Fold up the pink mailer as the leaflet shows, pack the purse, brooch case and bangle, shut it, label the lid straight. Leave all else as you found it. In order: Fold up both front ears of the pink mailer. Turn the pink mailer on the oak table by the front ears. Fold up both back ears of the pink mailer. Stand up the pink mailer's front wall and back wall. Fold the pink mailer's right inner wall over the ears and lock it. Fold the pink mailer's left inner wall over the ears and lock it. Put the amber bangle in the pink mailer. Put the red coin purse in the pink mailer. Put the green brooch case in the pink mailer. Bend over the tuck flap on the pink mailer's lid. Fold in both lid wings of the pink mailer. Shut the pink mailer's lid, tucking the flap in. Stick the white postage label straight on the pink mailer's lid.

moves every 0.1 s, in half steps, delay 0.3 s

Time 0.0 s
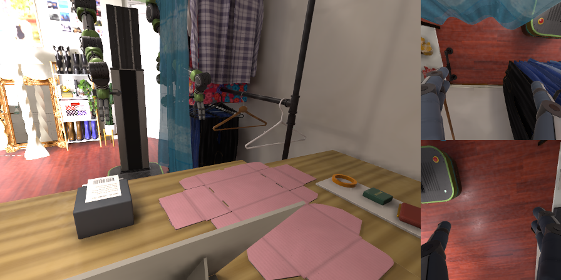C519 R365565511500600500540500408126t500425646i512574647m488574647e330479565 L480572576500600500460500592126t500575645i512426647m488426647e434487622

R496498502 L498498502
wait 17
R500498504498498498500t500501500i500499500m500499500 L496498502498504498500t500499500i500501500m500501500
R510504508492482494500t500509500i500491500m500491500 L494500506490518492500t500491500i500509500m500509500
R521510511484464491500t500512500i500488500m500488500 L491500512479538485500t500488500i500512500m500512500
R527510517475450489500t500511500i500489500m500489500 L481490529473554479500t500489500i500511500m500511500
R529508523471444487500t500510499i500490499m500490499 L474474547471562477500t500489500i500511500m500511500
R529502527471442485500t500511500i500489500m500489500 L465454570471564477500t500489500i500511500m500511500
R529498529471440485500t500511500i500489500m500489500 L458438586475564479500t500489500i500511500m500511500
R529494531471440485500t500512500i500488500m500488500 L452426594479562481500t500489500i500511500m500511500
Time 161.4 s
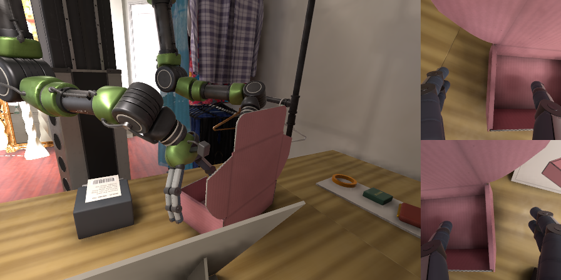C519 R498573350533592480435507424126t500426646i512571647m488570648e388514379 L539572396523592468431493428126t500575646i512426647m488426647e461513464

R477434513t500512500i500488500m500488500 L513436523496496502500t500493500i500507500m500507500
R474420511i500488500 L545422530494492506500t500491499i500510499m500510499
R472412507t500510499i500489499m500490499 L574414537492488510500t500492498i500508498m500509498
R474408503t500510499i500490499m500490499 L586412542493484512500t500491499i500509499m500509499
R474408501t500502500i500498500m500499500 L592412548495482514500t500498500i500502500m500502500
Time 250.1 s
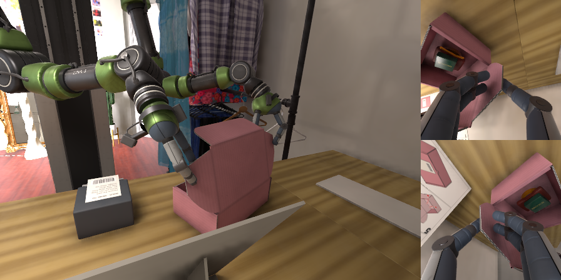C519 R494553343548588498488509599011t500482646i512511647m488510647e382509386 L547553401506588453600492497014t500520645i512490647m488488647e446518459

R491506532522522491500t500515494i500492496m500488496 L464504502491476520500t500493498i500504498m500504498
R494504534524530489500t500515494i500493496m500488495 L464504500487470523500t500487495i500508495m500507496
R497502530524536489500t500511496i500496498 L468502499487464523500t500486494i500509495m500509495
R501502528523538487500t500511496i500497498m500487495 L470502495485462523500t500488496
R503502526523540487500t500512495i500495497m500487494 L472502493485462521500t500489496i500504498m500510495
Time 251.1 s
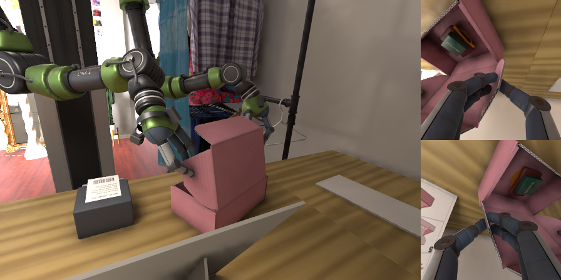C519 R493554351557582501518487597000t500488644i512501643m488505646e380510388 L538554401505582444595513527000t500515643i512502643m488496645e440519461

R507506526513538477500 L471504487476462509500
R507506524511538475500i500488493 L473504487476462507500i500511494m500511495
R505504518507528480500 L480504491480472505500
R503500512503518488500 Li500512493m500510495
L492500496494492502500
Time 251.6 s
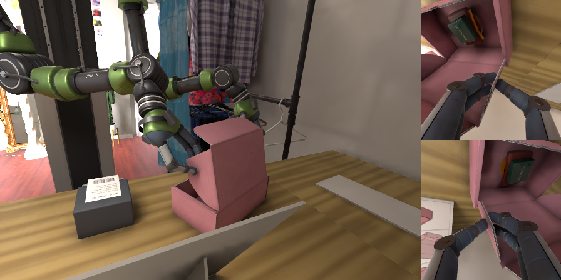C519 R495555356566575493541473587000t500488643i512502644m488504646e380511391 L534555399513575435583527549000t500515643i512501643m488497645e434520463

hold
R500498502t500514494i500486492
Lt500486495i500513492
hold
R500498504498498496500 L492500496498502498500
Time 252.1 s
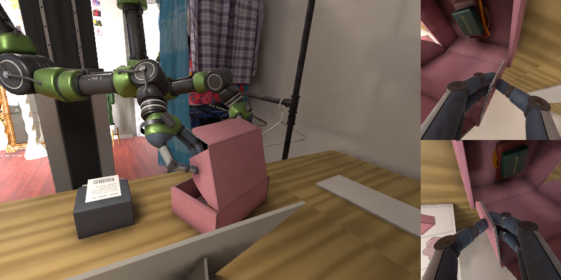C519 R496556358570570486550467580000t500488643i512503644m488504646e380511392 L532556398520570432575533557000t500515643i512501644m488497645e430520465

R500500510496498494500 L488502497496502496500
R499504512494498492500 L486504497492502492500
R497508514491498488500 L484508499490500490500i500514491m500509495
R493512514487500485500i500484491 L482512505485500485500
R487518517481500479500 L480518509481500479500
R485524519479500475500 L479524513479502475500t500486495i500516490m500508496
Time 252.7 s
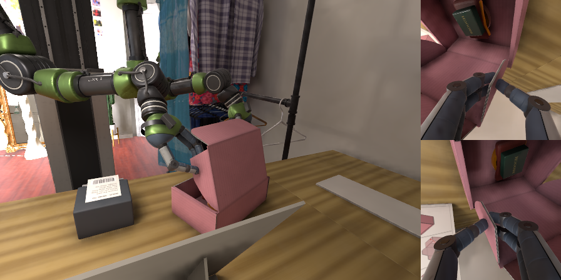C519 R496556359571569485549467581000t500488643i512503644m488503645e379512393 L531556398521569431576533556000t500515643i512501644m488498645e429520465

R483528519477498473500 L477526513477502473500
R483530517475498473500t500513495i500483490m500489494 L479528513475502473500
R483532515475498473500 L481530513475502473500
R483532513475498473500 L483532515475500473500
R482532511477498473500 L485532515477500473500
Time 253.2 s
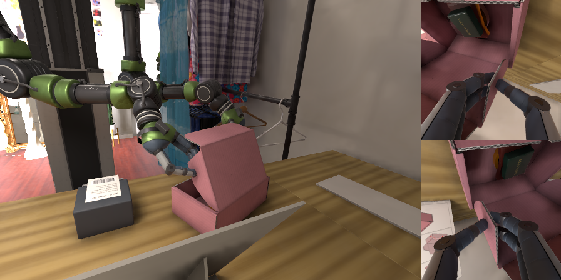C519 R494560361579557477546470584000t500488643i512503644m488503645e372514395 L529560399529557424580529553000t500515643i512501644m488498645e420520470

R486524509481496479500 L489524513481500479500i500517489m500507496
L492516508
R496506504
hold
hold
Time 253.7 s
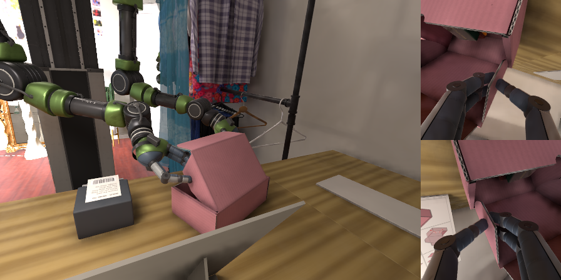C519 R491566363587539470541476588000t500488643i512503644m488503645e366516397 L526565402537539416584523548000t500515643i512501644m488498645e413519472

Lt500487495i500518488
Rt500511496i500485491m500490494
Rt500505499i500494497m500496498
Rt500499500i500501500m500501500
Rt500498500i500502500m500502500
Rt500497500i500503500m500503500 Li500519487m500507497
Rt500496500i500504500m500504500
Rt500493501i500510501m500511501
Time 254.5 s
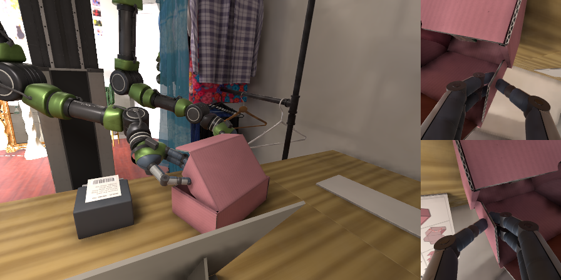C519 R490567363588536470539477589001t500487644i512504645m488505646e365517397 L526566402539536415585522548000t500515643i512501644m488498645e412519472

Rt500492501i500510501
Rt500492502i500509502m500508501
hold
Rt500501501m500502500 Lt500488496i500520486
Rt500505500
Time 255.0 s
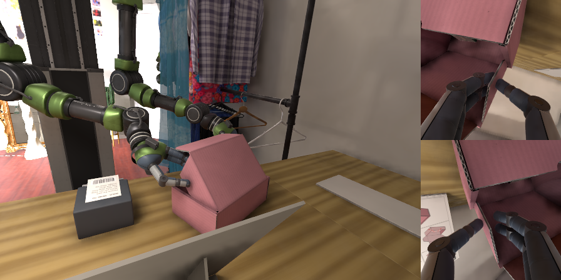C519 R490566363589536470539477589019t500478645i512514645m488515647e365517397 L526566402539536415585522548000t500515643i512501644m488498645e412519472

R496498502t500503500i500504500m500504500
R484498509
R469498517
R455496520
R447494520
R443492515
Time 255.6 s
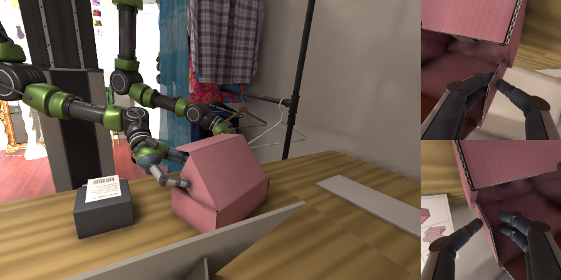C519 R490566364589536470539477589024t500478646i512519646m488519647e365517398 L526566402539536415585522548000t500515644i512501644m488498645e412519472

R442490511t500498500i500502500m500502500 Lm500506497
R451484520496492508500t500490500i500510500m500510500
R464474536493482518500t500482500i500518500m500518500
R480462545491474526500t500476500i500525500m500525500
R490454542489470531500t500473500i500527500m500527500
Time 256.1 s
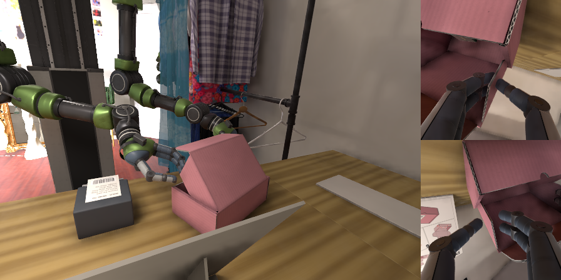C519 R481565367589536470539477589026t500478646i512521646m488521647e355519398 L526566402539536415585522548000t500515644i512501644m488498645e412519472

R501448532491468532500t500478499i500522499m500522499
R509444522494466534500i500513499
R516440509496466534500
R524438501498464534500
R530438493499464532500m500501500
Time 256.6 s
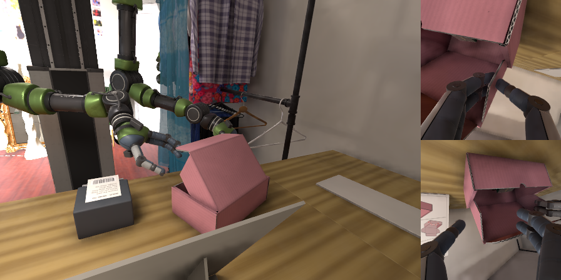C519 R476559374585549482528488595089t500446646i512552647m488552647e348520398 L526566402539536415585522548000t500515644i512501644m488498645e412519472

R535438486499462532500
R537442482501462532500
R541448480503462532500 Lm500505498
R543454480505462532500
R545460480507462530500
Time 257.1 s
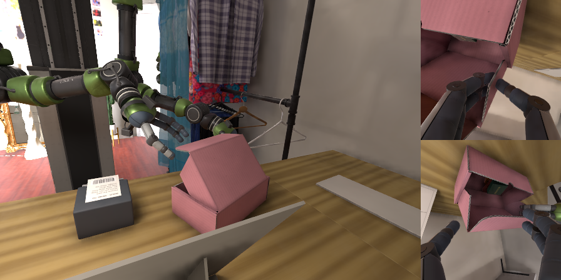C519 R481548375574567500506493600100t500440645i512558646m488558646e355519397 L526566402539536415585522548000t500515644i512501644m488498645e412519472

R545468482509460530500
R545474484511460528500
R544484488511460528500
R542492492513460525500
R538502496513458523500
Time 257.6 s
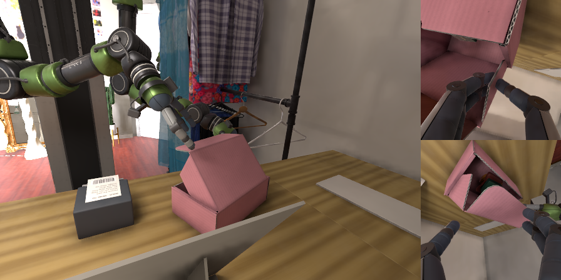C519 R490540372556580519483489598101t500440645i512558646m488558646e373514392 L526566402539536415585522548000t500515644i512501644m488498645e412519472

R532510501515458521500
R526520505515458521500
R521526511515460519500 Lt500489497
R512522509511468514500
R504514508
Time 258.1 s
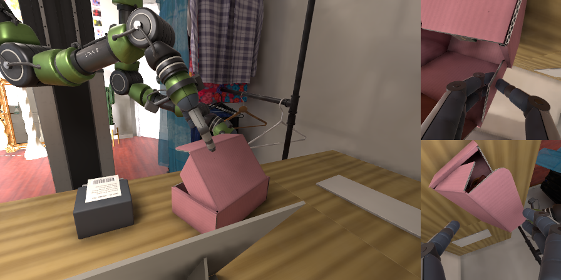C519 R498540371533586539460476588101t500440645i512558646m488558646e390505385 L526566402539536415585522548000t500515644i512501644m488498645e412519472

hold
hold
hold
R498498500
Rt500503500i500498500m500497500
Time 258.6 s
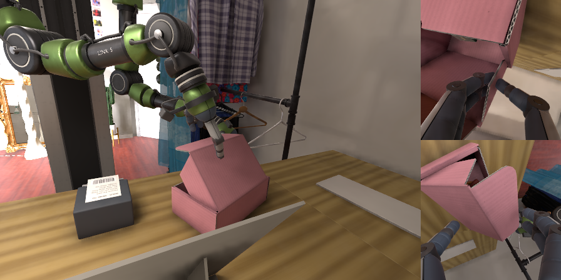C519 R500544372516585550446466577101t500440645i512558646m488558646e399498382 L526566402539536415585522548000t500515644i512501644m488497645e412519473

R498508504t500504501i500496501
R501518512t500502500i500498500m500498500
R501530518t500501500m500499500
R501534520498502498500
R499536520
R499536520 Lt500490497i500517489m500504498
R499528518 Lt500496499i500508496m500502499
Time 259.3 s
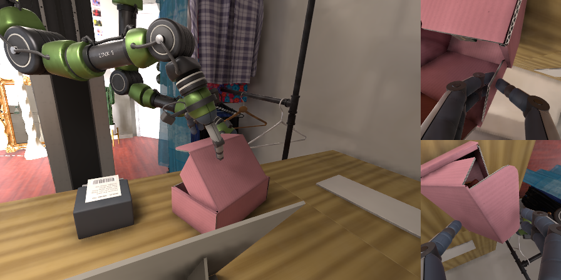C519 R501546374516585550446466577095t500443646i512555646m488556646e399498382 L526566402539536415585522548000t500515644i512501644m488497645e412519473

Lt500501500i500499500m500499500
Lt500502500i500498500m500498500
Lt500503500i500497500m500497500
R496502502500500500500 Lt500504500i500497500m500496500
Lt500506501i500488501m500489501
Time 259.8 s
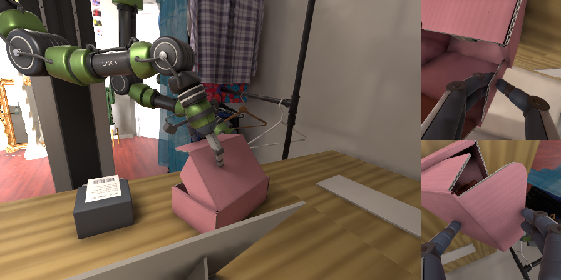C519 R501552377518586549446467578096t500443645i512555646m488556646e398499384 L526566403539536415585522548000t500515644i512500644m488497646e412519473

Li500488502m500489501
Lt500502501i500489502
Rt500502500 Lt500498500m500494500
Rt500502501 Lt500496500i500495500m500495500
Ri500500501 L489496513t500497500i500497500m500496500
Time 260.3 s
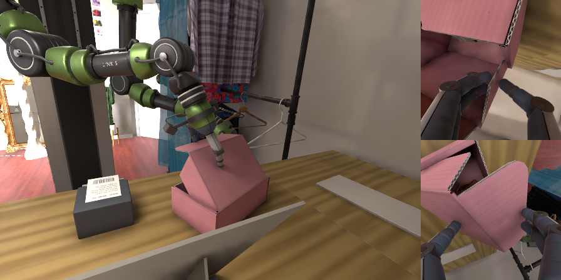C519 R501552377518586548446468578096t500443645i512556646m488556646e398499384 L526566402538536415585522548016t500522645i512490645m488488646e412519472

L477496529m500497500
L472494545
R496500500 L472494555
Ri500498500 L485490559m500501500
L497490560m500502500
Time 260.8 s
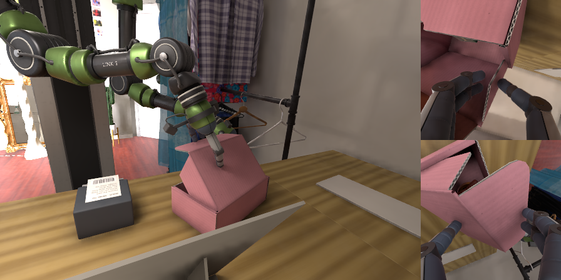C519 R501552377518586548446468578096t500444646i512557647m488556646e398499384 L525566404538536415585522548020t500519645i512483646m488481646e410519473

Ri500499500 L514488553
L530490545
Rt500501500 L561488517506508502500
Ri500499500 L591482486512518507500
L610478453521528511500
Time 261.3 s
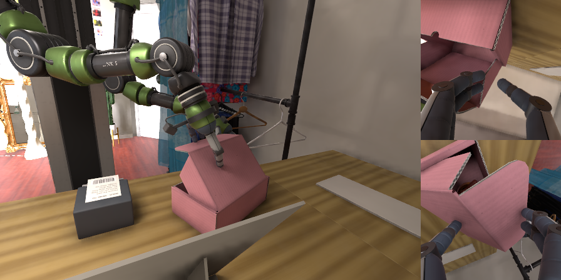C519 R501552377518586548446468578095t500443646i512556647m488556646e398499384 L522565415538536415585522548020t500519645i512483646m488481646e405518471

L617480431529536515500
L604486409535542516500
L585492390539548516500
L558500375541550514500
L532508364543550512500
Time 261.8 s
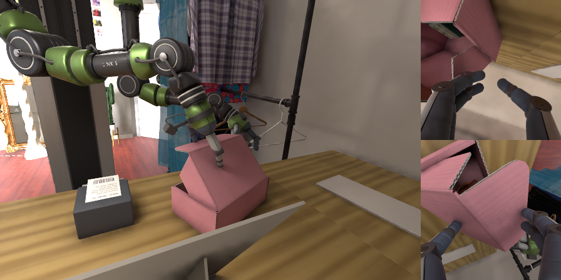C519 R501552377518586548446467578095t500444646i512556647m488556646e398499384 L539562412526545414589523539020t500519645i512483646m488482646e424520467

L508518362542548510500
Rt500500499 L492526360542544508500
L476532361542542506500
L466538365542542504500
L452550374546542502500
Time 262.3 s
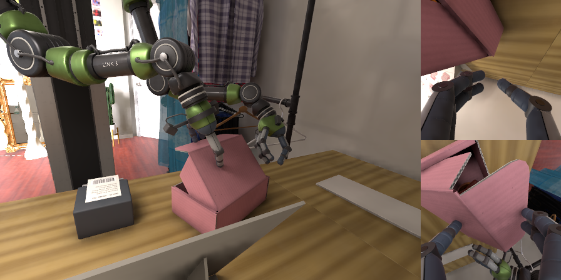C519 R501552377518586548446467578095t500444646i512556647m488556646e397499384 L551564388493567426596525514020t500519645i512483646m488482646e456515456

L443558386548542500500
Rt500500501i500499500 L448548418538534498500
L466528453
L481510483
hold
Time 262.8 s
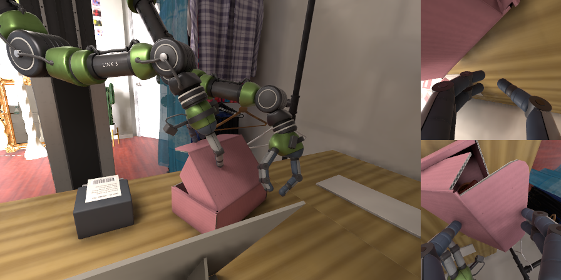C519 R501553377518586548446467578095t500444645i512556647m488556646e397499384 L544574363473585455596528494020t500519645i512483646m488482646e472503436

L496498500502500500500
hold
hold
Rt500501500
Rt500503500i500499500m500498500
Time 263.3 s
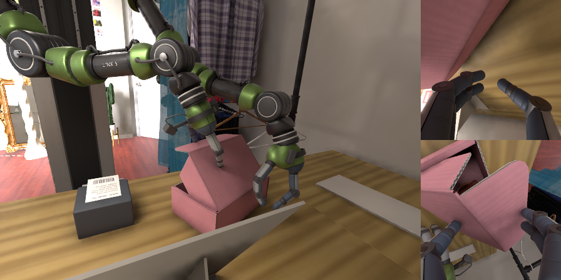C519 R501552377518586548446467578096t500443646i512555647m488556646e397499384 L540578357470589466595528488020t500519645i512483646m488482646e474498429

R498500500498500500500i500497500m500497500 L492502504
R500502500496500498500t500508501i500494501m500493501 L486508507
R500506500488502495500t500514501i500488501m500489501 L480516507
R498512502479502489500t500508501i500493501m500494501 L476518507
R494520506471502481500t500504500i500495500m500497500 L480514507
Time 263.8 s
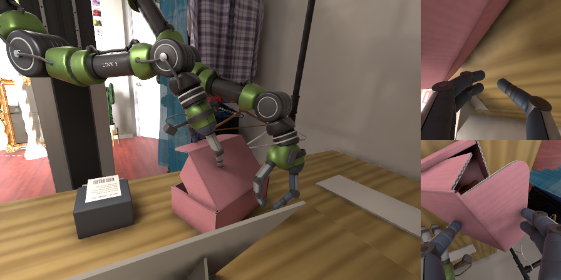C519 R501553377518586548446468578093t500444645i512555647m488554646e397499384 L540578357470589466595528489020t500519645i512483646m488482646e475497429

R490526508465502478500t500504499i500495499m500497499
R490528510463502476500
R492528508461504474500t500504500i500494500m500496500
R494526506463504474500t500505500i500492500m500495500
R494524504465506474500t500505500i500492500m500495500
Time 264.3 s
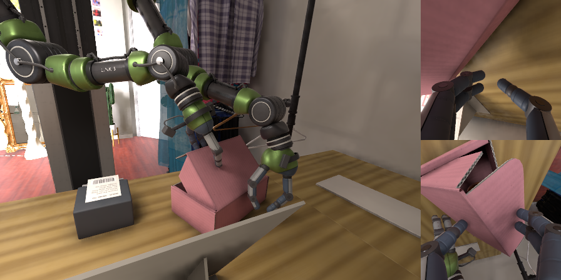C519 R502556377527590534445486582075t500454646i512548647m488545647e392503388 L537581358470589466595528489020t500519645i512483646m488482646e472499430

R496520500467506475500t500505500i500493500m500495500
R498518500469508477500t500505500i500494500m500494500
R502514500473508479500t500505499i500494500m500494500
R502512500475508483500t500505499m500494500
R502512500477510483500t500505500i500495500m500494500
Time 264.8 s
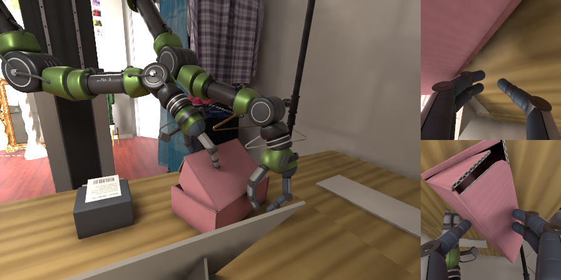C519 R501561378543590511448514584064t500460646i512541647m488540646e383510394 L537581359470589466595528489020t500519645i512483646m488482646e472499430

R500514500479510485500t500504500
R494522504483510487500
R488530509490508492500t500501500i500497500m500497500 Li500499501
R488528511
Rt500504500i500495500m500493500 Li500498501
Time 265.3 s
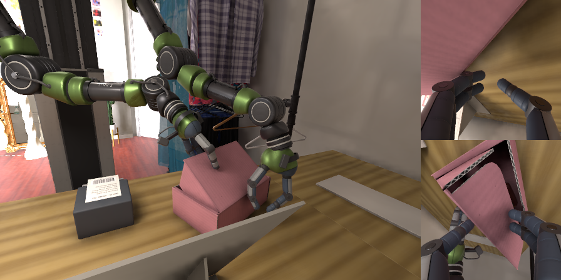C519 R502563377553585495456533583054t500465645i512536647m488536646e379512397 L537581358470589466595528489020t500519645i512483646m488482646e472499430

hold
R496506500t500504500i500497500m500494500
Rt500503500i500499500m500495500
Rt500502500i500500499m500496500
Rm500497500 Li500498500
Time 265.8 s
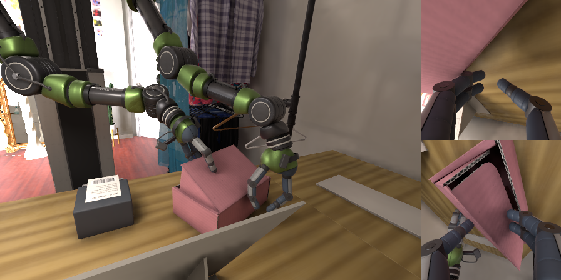C519 R501566379555583490459537583053t500464645i512533647m488536647e377512398 L537581358470589466595528489020t500519645i512483647m488482646e472499430

R494506500510500508500t500501500i500499500m500499500
R492510502523498517500t500499500i500500501m500501500
R488514507535494524500t500498500i500502501m500502500
R486520507541494528500t500499500i500501500m500499500
R486522509539492526500t500498500i500501500m500501500 Li500497500
R484524509535492522500t500497500i500502500m500502500
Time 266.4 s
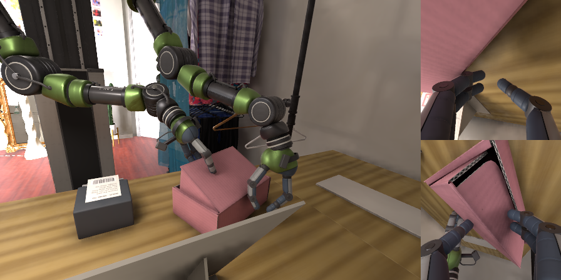C519 R500567379551586495457530585057t500463645i512535647m488539647e378512398 L537581358470589466595528489020t500519645i512483647m488482646e472499430

R484526511527492517500t500494500i500507499m500504499 L496498500
R486524509521492511500t500495500
R490522506512494507500t500496501i500505500m500502500
R492516504t500498500i500502500
R496510502 Li500500501
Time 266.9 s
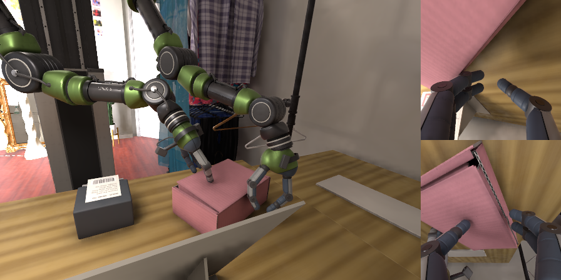C519 R498572381537591518450504586066t500457645i512539647m488541647e382510394 L537581358469589466595528489020t500519645i512481646m488482646e472499430

Rt500501500
hold
R496508500t500502501
Rt500503501
hold
Rt500503501
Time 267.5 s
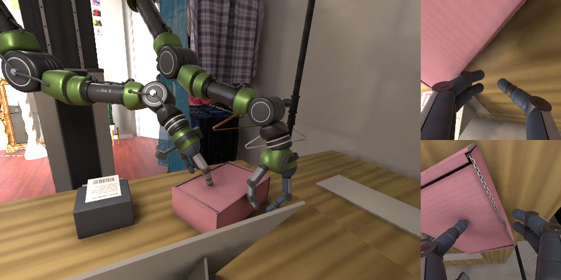C519 R497574382535591521448500585071t500454645i512542647m488542647e383509394 L537581358470589466595528489020t500519645i512481647m488482646e472499430

Rt500503501
Rt500504501 L498496502i500500499
R494498504 L508480508
R492484506t500504500 L521460515i500500499
R490468506 L531440521
R490456506i500497500m500498500 L535432526500498500500t500503500i500498500m500498500
R478454509506514496500t500508500i500489500m500489500 L527442523502480502500
R464462512512530489500t500512500i500488500m500488500 L517460517504458506500t500502500
R455468514515544485500t500512500i500488500m500488500 L509478512506438510500
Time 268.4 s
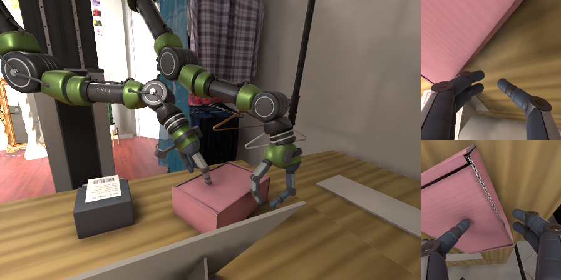C519 R496572382534591522448499585067t500458646i512542647m488542647e382510394 L540577360470589466595528489020t500519645i512482646m488482646e473500431

R451474516517552483500t500512500i500489500m500488500 L506484510507428512500
R451476516517554481500t500506498i500495499m500495499 L507484512505424514500
R453478516517556481500t500502500i500498500m500498500 L507484514503424516500
R457480516517556481500t500504499i500497499m500497499 L509484518503424518500
R459480514517556481500t500512497i500491498m500491498 L509482518503424520500
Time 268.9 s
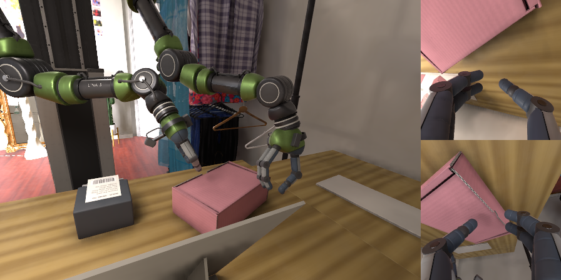C519 R491565384544588521465495593040t500471646i512528647m488529647e373514396 L544569363476589461593532515025t500522645i512480646m488480646e472501433

R463482514519556481500t500501500i500499500m500499500 L509482520503424524500
R463482514519556481500t500506498i500495499m500495499 L509480520501426526500
R465486514519556481500t500495502i500502501m500502501 L509480520501426526500
R465488514517556479500 L509480520501426528500
R465488514517556479500 L507482520501426530500
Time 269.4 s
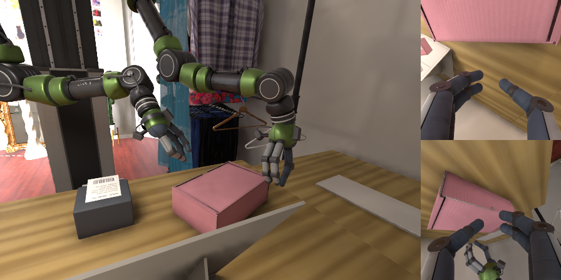C519 R483561387560579511501486599023t500481644i512521645m488521646e363517398 L546566366487587453569542559025t500522645i512480646m488480646e472501433

R465490514517556479500 L505482520501428532500
R465492514517554479500 L505484520501428532500
R465494514517554479500 L505484518501428532500
R462496512517554479500 L503486518504430534500
R460498512519556479500 L503486518504430534500
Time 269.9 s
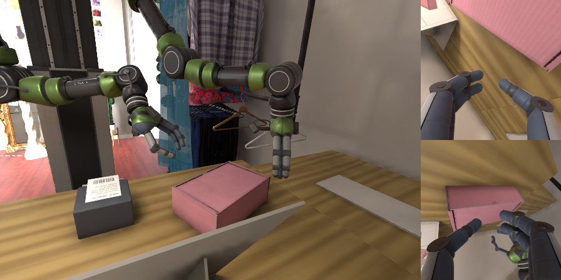C519 R477558389572570495534471589029t500476646i512522646m488523646e356519400 L548563370495586448523551583025t500522645i512480646m488480646e476499433

R458500512519556479500 L501488518504430536500
R456502512519556479500 L499490518506430536500
R452504510517554479500 L499492516506430536500
R450506510517554479500 L497494516506432538500
R446508508517554479500 L495494516506432538500
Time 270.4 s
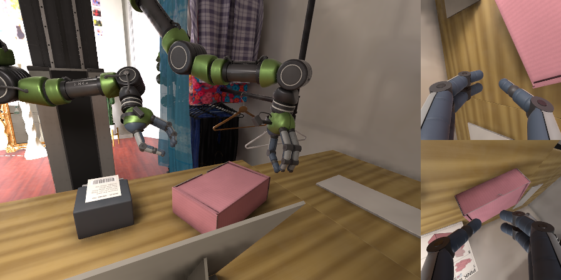C519 R470558391575561475559455567029t500476646i512522646m488523646e353519401 L550561373501586449471549582025t500522645i512480646m488480646e481495433

R444510509519554477500 L493496516508432538500
R440512509519554477500 L491498516510430538500
R436514507519554477500 L489498517510430538500
R432516505519554477500 L487500519512430538500
R428520505519554477500 L485500519512432538500
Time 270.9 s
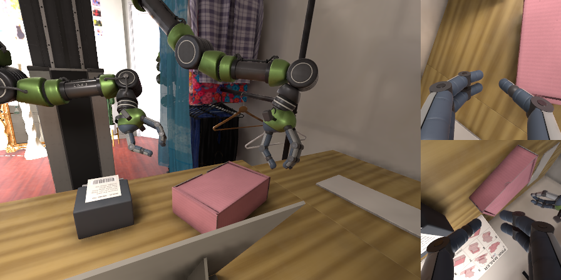C519 R460559392571555455570439536029t500476646i512522646m488523646e350520401 L550560376503588453426533558025t500522645i512480646m488480646e486490434

R426522503519554477500 L485502521512432538500
R424524503521554477500 L483502523514432537500
R422524502521554477500 L481504525514432537500
R422524500521554477500 L479504525516432537500
R422526498521554477500 L477504529516432537500
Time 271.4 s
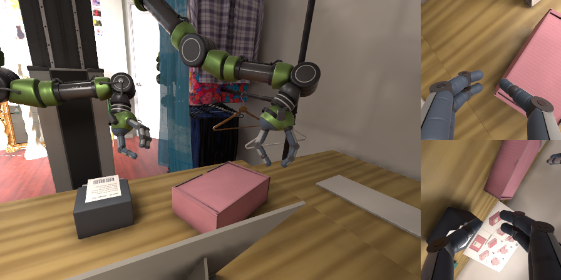C519 R448562393559552438567426502029t500476646i512522646m488523646e344520400 L548560380500592460402508518025t500522645i512480646m488480646e489489436

R424528493521554477500 L475504533518434537500
R430528491523554477500 L474502535518434537500
R437528487523552477500 L472502539520434537500
R451526482525552477500 L472500543522434537500
R467524479523550477500 L470500545522436537500
